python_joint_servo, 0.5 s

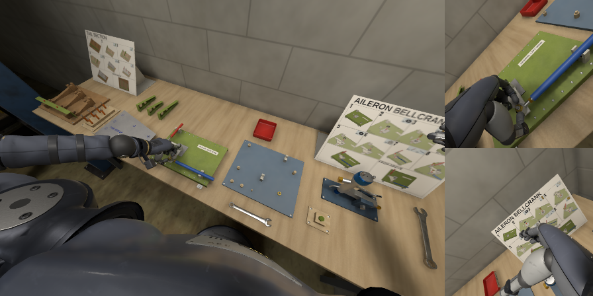R joints -10 58 44 131 -110 76 -81, 462 -384 359, 58 69 -43, 63 -72 -29, 96, tips 15 -12 123, 21 106 124, 4 106 125, -13 107 122, -28 104 102. L joints 60 92 -100 127 36 -27 42, 370 339 41, -1 0 -100, -93 38 1, 9, tips 17 -30 107, 18 -64 108, 6 -43 74, -10 -40 66, -21 -39 59. Torso joints 760. Base. Head 17 56. Camera 118 21 612, 54 16 -83, 29 -96 0
right.servo_j([-0.176, 1.019, 0.768, 2.280, -1.920, 1.319, -1.413])
right.gripper.move(0.096)
right.move_thumb(0.015, -0.012, 0.123)
right.move_index(0.021, 0.106, 0.124)
right.move_middle(0.004, 0.106, 0.125)
right.move_ring(-0.013, 0.107, 0.122)
right.move_little(-0.028, 0.104, 0.102)
left.servo_j([1.054, 1.604, -1.747, 2.220, 0.636, -0.463, 0.732])
left.gripper.move(0.009)
left.move_thumb(0.017, -0.030, 0.107)
left.move_index(0.018, -0.064, 0.108)
left.move_middle(0.006, -0.043, 0.074)
left.move_ring(-0.010, -0.040, 0.066)
left.move_little(-0.021, -0.039, 0.059)
torso.move(0.760)
base.move(0.000, 0.000, 0.000)
head.move(0.293, 0.972)

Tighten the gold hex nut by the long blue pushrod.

right.servo_j([-0.178, 1.017, 0.764, 2.279, -1.924, 1.315, -1.415])
left.servo_j([1.120, 1.436, -1.862, 2.361, 0.251, -1.159, 1.775])
left.move_little(-0.021, -0.040, 0.059)
torso.move(0.761)
